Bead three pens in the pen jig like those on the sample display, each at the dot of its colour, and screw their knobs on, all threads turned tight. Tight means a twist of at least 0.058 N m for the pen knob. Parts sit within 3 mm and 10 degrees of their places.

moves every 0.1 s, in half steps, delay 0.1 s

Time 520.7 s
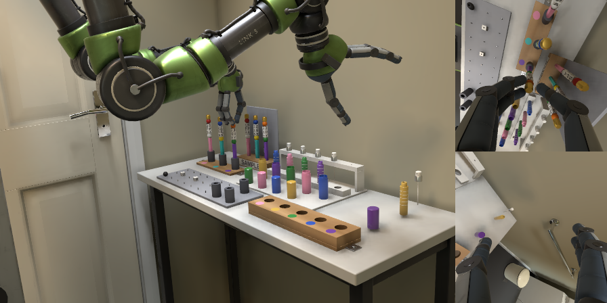C514 R567531483577558526561421495126t500425646i512574647m488574647e460519441 L500564611500600500565500576016t500517646i512484647m488484647e416510549

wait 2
Lt500495500i500505500m500505500
hold
Lt500495500i500505500m500505500
Lt500495500i500506500m500505500
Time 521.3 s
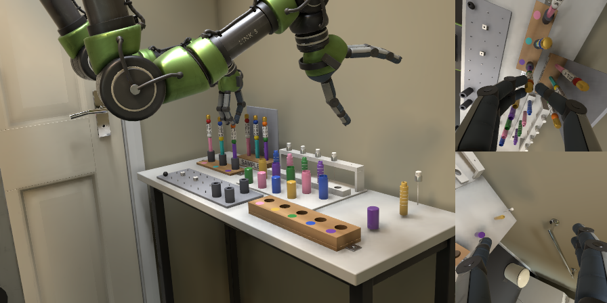C514 R567531483577558526561421495126t500425646i512574647m488574647e460519441 L500564611500600500565500576008t500513646i512488647m488488647e417510549

Lt500495500i500506500m500505500
Lt500499500i500501500m500502500
Lt500494497i500504498m500504498
Lt500489494i500508495m500508496
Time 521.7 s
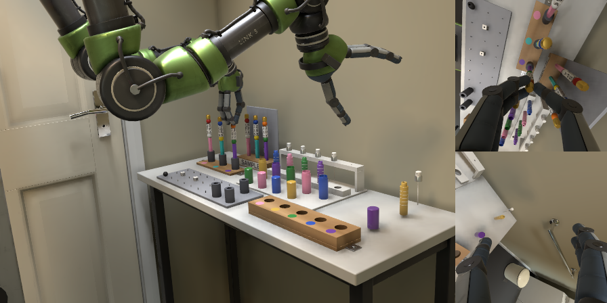C514 R567531483577558526561421495126t500425646i512574647m488574647e460519441 L500564611500600500565500576004t500511646i512490647m488490647e417510549

Lt500484492i500512494m500511494
Lt500486493
L497498499500496500500m500511495
L497498499500492500500
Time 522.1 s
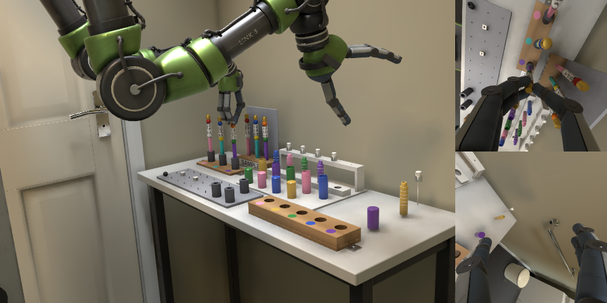C514 R567531483577558526561421495126t500425646i512574647m488574647e460519441 L500564611500600500564500577000t500509644i512492646m488492646e417510549

L496498498500476500500t500487494
L496498498500452500500
L496498498500432500500
L497498499500420500500
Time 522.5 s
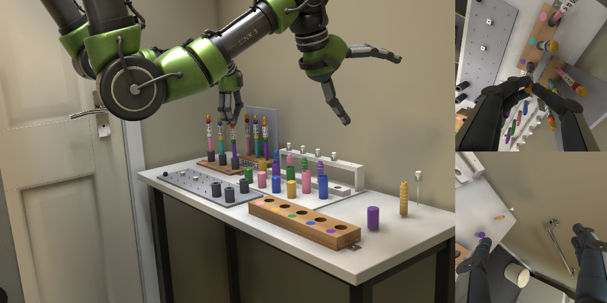C514 R567531483577558526561421495126t500425646i512574647m488574647e460519441 L500564611500600500547500588000t500509644i512491646m488492646e418510549

L497498499500418500500
L497498499502416499500
L496498501502416499500
L497498499500416500500
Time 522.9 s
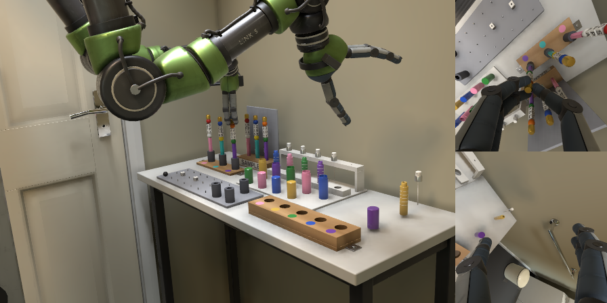C514 R567531483577558526561421495126t500425646i512574647m488574647e460519441 L499564611500600500502500600000t500509644i512491646m488494645e424507550

L496498498500416500500
L496498498500416500500
L496498498501416502500
L496498498501416502500
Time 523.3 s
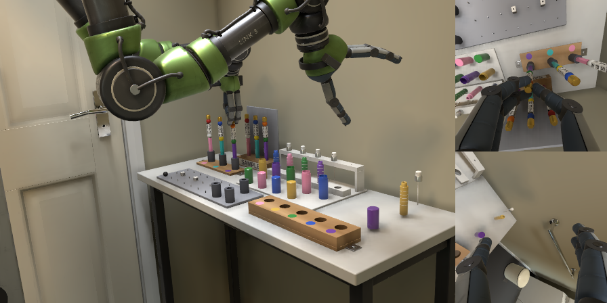C514 R567531483577558526561421495126t500425646i512574647m488574647e460519441 L499564611501600500456500590000t500509644i512491646m488495645e431502553

L496498498500416500500
L496498498500416500500
L496498498500430500500
L497496499500456500500m500507497
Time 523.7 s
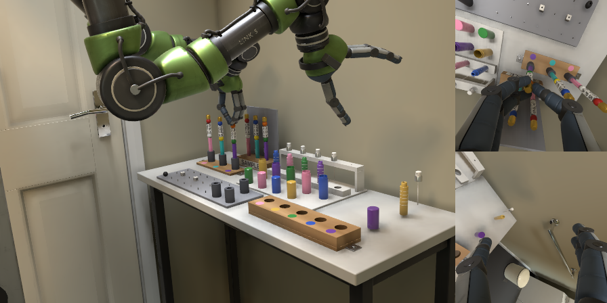C514 R567531483577558526561421495126t500425646i512574647m488574647e460519441 L499564611501600500424500565000t500508644i512491646m488495645e436497556

L497496499500480500500
hold
hold
L497498499
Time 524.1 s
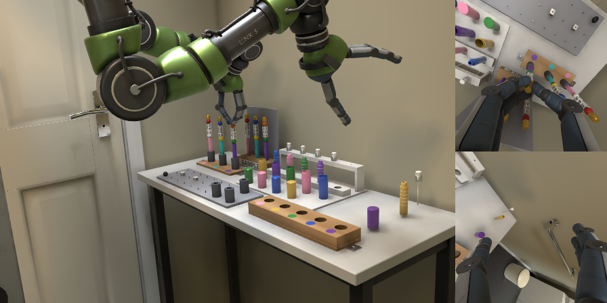C514 R567531483577558526561421495126t500425646i512574647m488574647e460519441 L499564611500600500416500553000t500508644i512491646m488495645e439494558

L497498499500498500500t500490496i500509497m500505498
L497498499500486500500t500497499i500503499m500502499
L497498499500472500500t500501500i500499500m500499500
L496498498500462500500t500502500i500498500m500498500
L496498498500458500500t500503500i500497500m500497500
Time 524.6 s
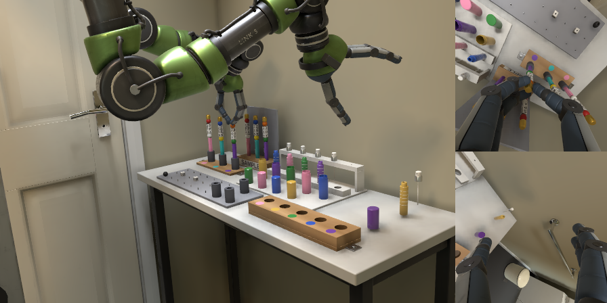C514 R567531483577558526561421495126t500425646i512574647m488574647e460519441 L499564611500600500411500546001t500510645i512490646m488493645e440493559

L498498497500458500500t500504500i500495500m500496500
L498498497500458500500t500505500i500494500m500493500
L498498497500466500500i500493500m500492500
L496498498500474500500m500492501
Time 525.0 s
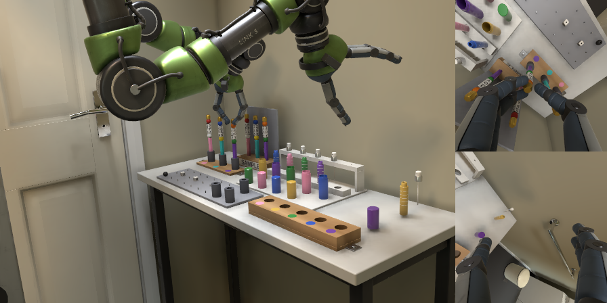C514 R567531483577558526561421495126t500425646i512574647m488574647e460519441 L499564610500600500403500524011t500515645i512486646m488488645e443489562

L496498498500484500500t500502500i500498500m500497501
Li500500501m500500501
L496498498t500501501
Li500501500
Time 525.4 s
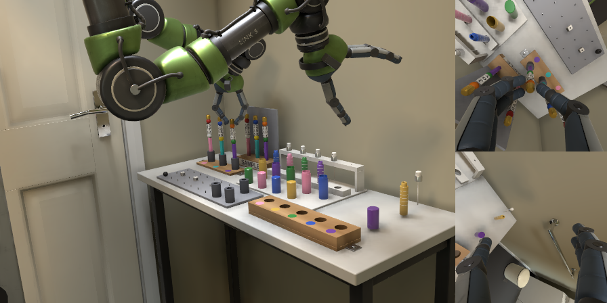C514 R567531483577558526561421495126t500425646i512574647m488574647e460519441 L499564610500600500401500514017t500517646i512483647m488484647e444487564

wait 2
L497498502499540498500
L497498502499578498500
L497498502500612500500
L497496502500622500500
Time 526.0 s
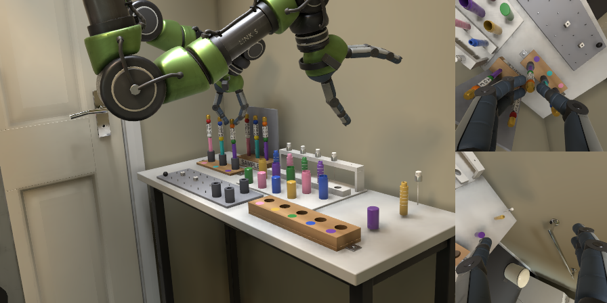C514 R567531483577558526561421495126t500425646i512574647m488574647e460519441 L499564611501600499407501538016t500517646i512484646m488484647e440493560

L498496501503626501500
L498498501503626501500
L498500501503626501500
L497500499502626499500
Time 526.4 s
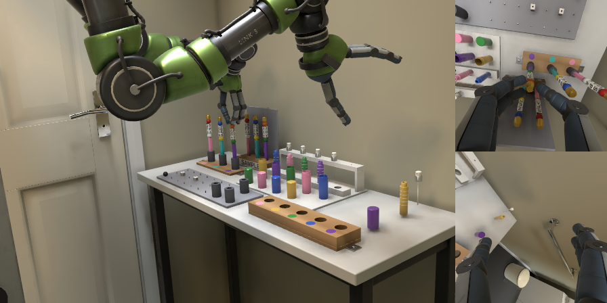C514 R567531483577558526561421495126t500425646i512574647m488574647e460519441 L499564611500600499454501589016t500517646i512484646m488484647e430503553

L497498499502626499500
L499498498502626499500
L500498500502626499500
L500498500502618499500
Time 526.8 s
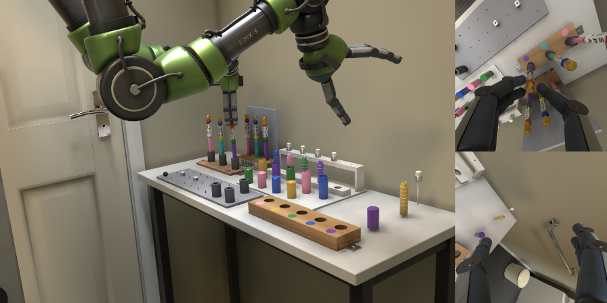C514 R567531483577558526561421495126t500425646i512574647m488574647e460519441 L499564611500600499514501599016t500517646i512484646m488484647e422508550

L499498503502586499500
hold
L498498501502518499500
hold
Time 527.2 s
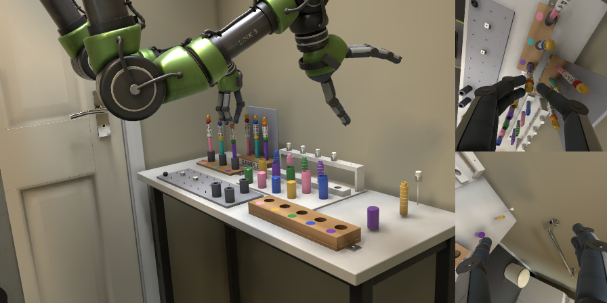C514 R567531483577558526561421495126t500425646i512574647m488574647e460519441 L500564611500600500563500578016t500517646i512484646m488484647e417510549

hold
hold
Lt500494500i500504500m500505500
hold
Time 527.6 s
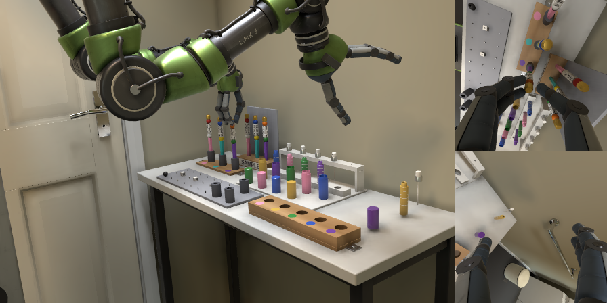C514 R567531483577558526561421495126t500425646i512574647m488574647e460519441 L499564611500600500565500576015t500516646i512484646m488485647e416511549

Lt500494500i500505500m500505500
Lt500494500i500505500m500505500
Lt500494500i500505500m500505500
Lt500499499i500505500m500500499
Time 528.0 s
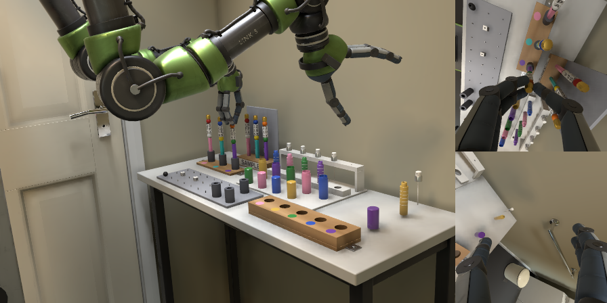C514 R567531483577558526561421495126t500425646i512574647m488574647e460519441 L499564611500600500565500576004t500510647i512490647m488489648e416511549

Lt500495498i500502499m500504498
Lt500490495i500506497m500508496
Lt500487494i500507496m500510496
hold
L499498498500498500500
L499498498500492500500
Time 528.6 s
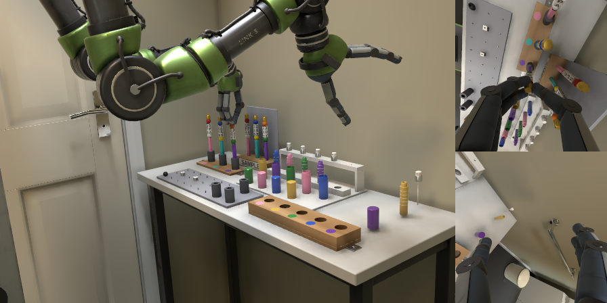C514 R567531483577558526561421495126t500425646i512574647m488574647e460519441 L499564611500600500565500576001t500508645i512491646m488489646e416511549

L499498498500476500500
L499498498500452500500
L497498499500432500500
L497498499500420500500
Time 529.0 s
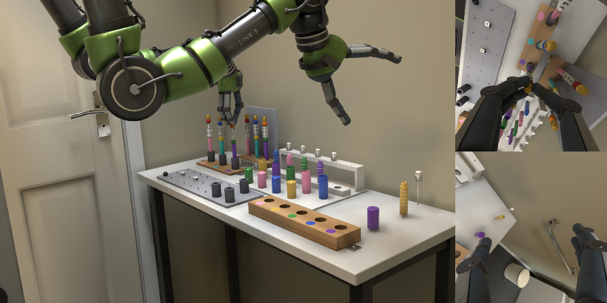C514 R567531483577558526561421495126t500425646i512574647m488574647e460519441 L500564611500600500552500586001t500508645i512491646m488490646e418510549

L497498499500416500500
L497496499500416500500
L496498501500416500500
L497496499502416499500i500508497m500507498
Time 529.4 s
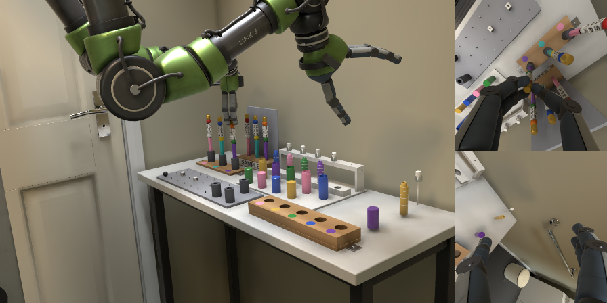C514 R567531483577558526561421495126t500425646i512574647m488574647e460519441 L499564611500600499508501600000t500508645i512490646m488491646e424507550

L496498498500416500500
L496498498500416500500
L496498498500416500500
L496498498501416502500
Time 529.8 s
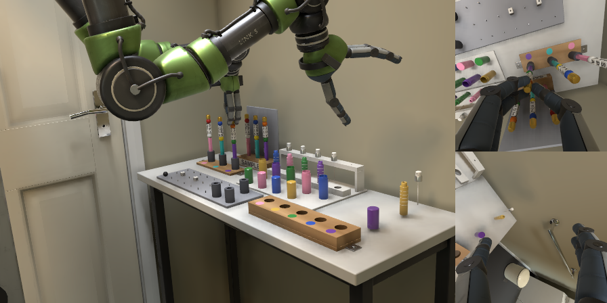C514 R567531483577558526561421495126t500425646i512574647m488574647e460519441 L499564611501600499461501592000t500508645i512490646m488491646e431502553

L496498498501416502500
L496498498501416502500
L496496498500430500500
L497496499500456500500
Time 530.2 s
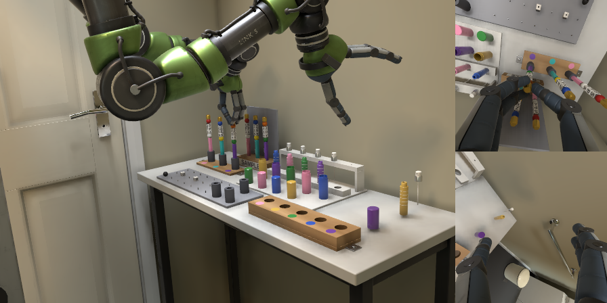C514 R567531483577558526561421495126t500425646i512574647m488574647e460519441 L499564611500600500423500564000t500508645i512490646m488491646e438496557

hold
hold
hold
L496498498
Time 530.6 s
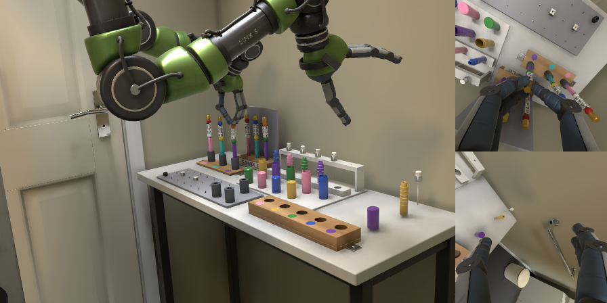C514 R567531483577558526561421495126t500425646i512574647m488574647e460519441 L499564611500600500415500553000t500508645i512490646m488491646e439494559

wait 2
L497498499500498500500t500491496m500506497
L497498499500486500500t500496499i500504499m500503499
L497498499500472500500t500501500i500499500m500499500
L497498499500462500500t500502500i500498500m500498500
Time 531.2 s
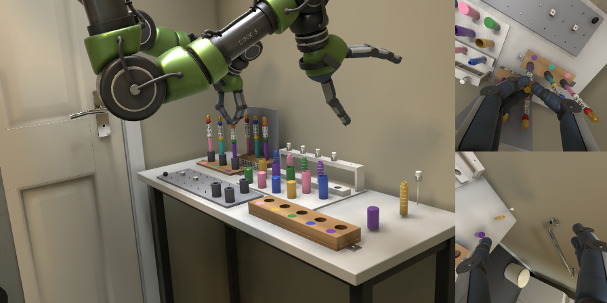C514 R567531483577558526561421495126t500425646i512574647m488574647e460519441 L499564611500600500414500550001t500508645i512490646m488491646e440493559

L496498498500458500500t500502500i500497500m500497500
L496498498498458501500t500503500i500496500m500496500
L496498498498458501500t500506500i500494500m500495500
L496498498500464500500t500506500i500493500m500495500
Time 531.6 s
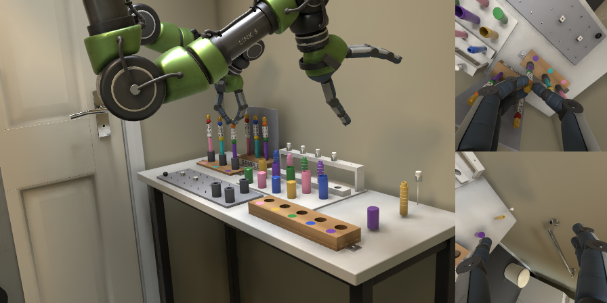C514 R567531483577558526561421495126t500425646i512574647m488574647e460519441 L498564610500600500404500529007t500511645i512487646m488487647e443489562

L496498498500474500500i500494500m500496500
L498498497500484500500i500498500m500499500
L497496499i500502500
hold
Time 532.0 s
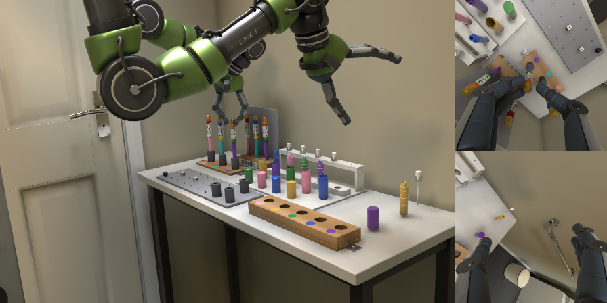C514 R567531483577558526561421495126t500425646i512574647m488574647e460519441 L499564610500600500401500516017t500517645i512481646m488483647e444487564

hold
hold
L500498500499540498500
L504498502501580497500
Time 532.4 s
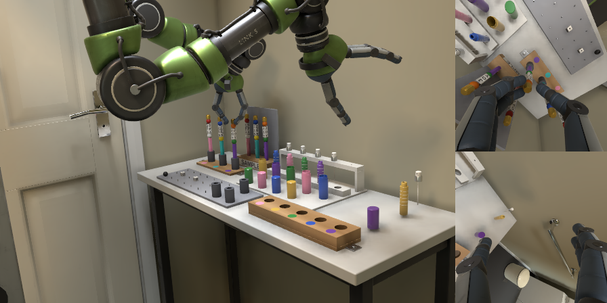C514 R567531483577558526561421495126t500425646i512574647m488574647e460519441 L499564610500600500401500515016t500517645i512484646m488484647e444487564

L503498501500612500500
L503498501502622499500
L500498500503626501500
L498498501502626499500
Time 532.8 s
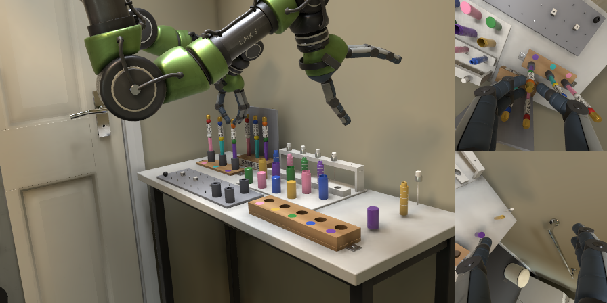C514 R567531483577558526561421495126t500425646i512574647m488574647e460519441 L500564611501600499426501567016t500517645i512484646m488484647e436497556

L498498501503626501500
L498498501502626499500
L498498501502626499500
L500498500502626499500
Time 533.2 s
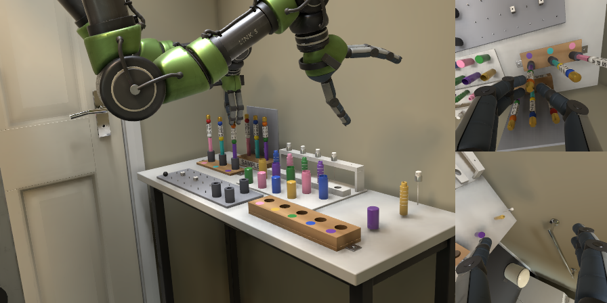C514 R567531483577558526561421495126t500425646i512574647m488574647e460519441 L500564611500600499488501599016t500517645i512484646m488484647e425506551

L500498500502626499500
L500498500502618499500
L498498501503586498500
L498498501
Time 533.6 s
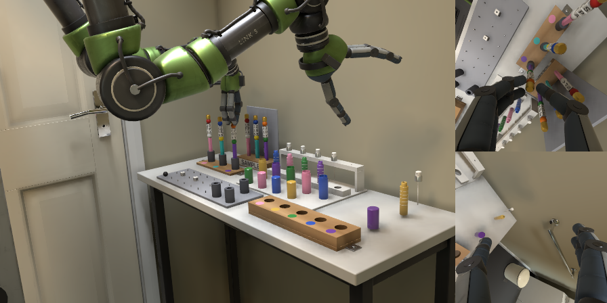C514 R567531483577558526561421495126t500425646i512574647m488574647e460519441 L500564611499600499547501588016t500517645i512484646m488484647e419509549

L498498501502518499500
hold
hold
hold
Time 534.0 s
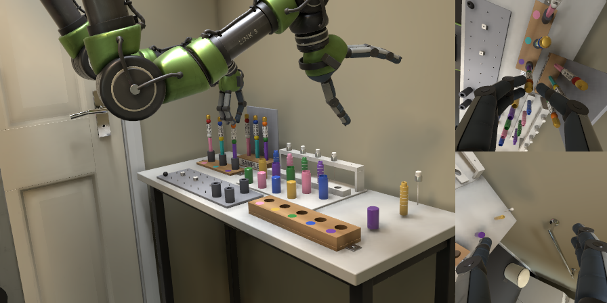C514 R567531483577558526561421495126t500425646i512574647m488574647e460519441 L500564611500600500565500576016t500517645i512484646m488484647e417510549

Lt500495500i500504500m500505500
hold
Lt500495500m500505500
Lt500495500i500504500m500505500
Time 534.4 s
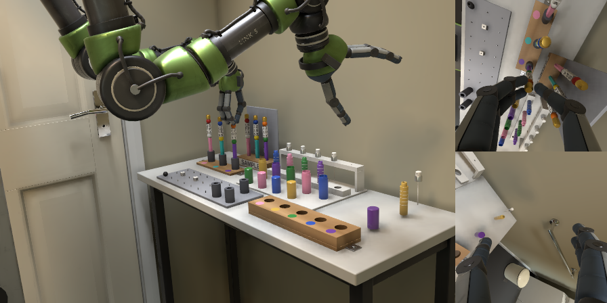C514 R567531483577558526561421495126t500425646i512574647m488574647e460519441 L500564611500600500565500576009t500513645i512487646m488487647e417510549

Lt500495500i500504501m500505500
Lt500499500m500501500
Lt500498499i500501500m500502499
Lt500493497i500504498m500506498
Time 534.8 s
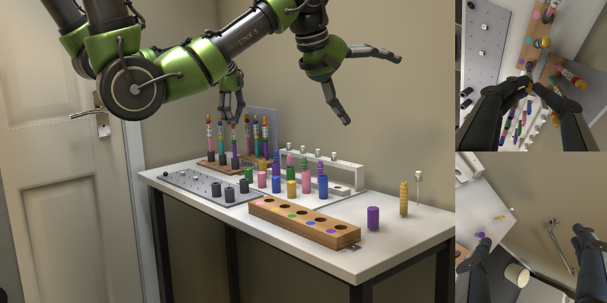C514 R567531483577558526561421495126t500425646i512574647m488574647e460519441 L500564611500600500565500576005t500511646i512490647m488489647e417510549

Lt500487494i500508496m500511496
Lt500489495i500507496m500510496
L497498499500496500500t500489495i500507497
L496498498500492500500t500490496
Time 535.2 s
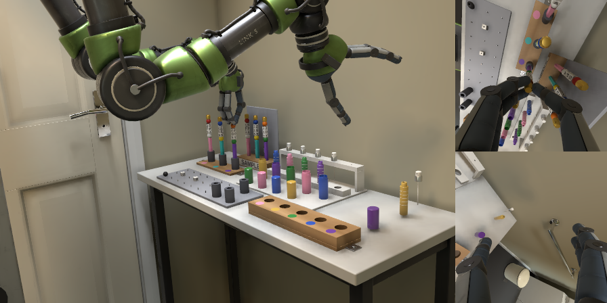C514 R567531483577558526561421495126t500425646i512574647m488574647e460519441 L500564611500600500564500577001t500509645i512490646m488490647e417510549

L493498497500476500500
L493498497500452500500
L492498498500432500500
L496498501500420500500
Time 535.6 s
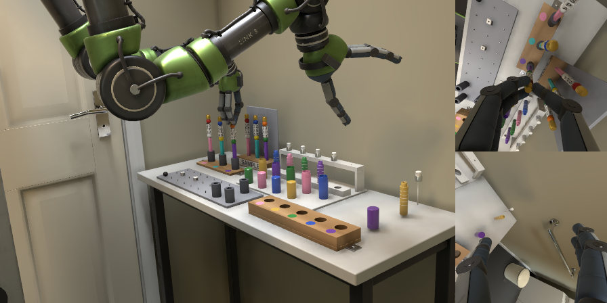C514 R567531483577558526561421495126t500425646i512574647m488574647e460519441 L500564611500600500551500586001t500509645i512490646m488490647e418510549

L497498499500418500500
L497498499500416500500
L496498501502416499500
L497498499502416499500
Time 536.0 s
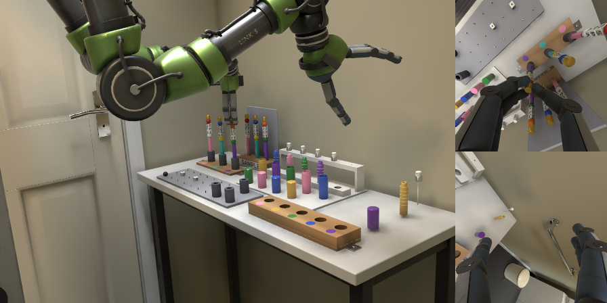C514 R567531483577558526561421495126t500425646i512574647m488574647e460519441 L499564611500600499502501600001t500509645i512490646m488490647e424507550

L496498498501416502500
L496498498501416502500
L496498498500416500500
L496498498500416500500
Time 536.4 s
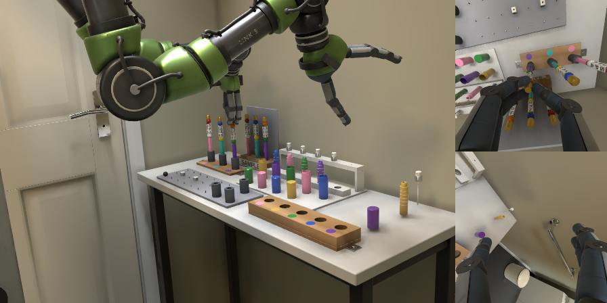C514 R567531483577558526561421495126t500425646i512574647m488574647e460519441 L499564611500600500456500590001t500509645i512490646m488490647e431502553

L496498498500416500500
L496498498498416501500
L496498498498430501500
hold
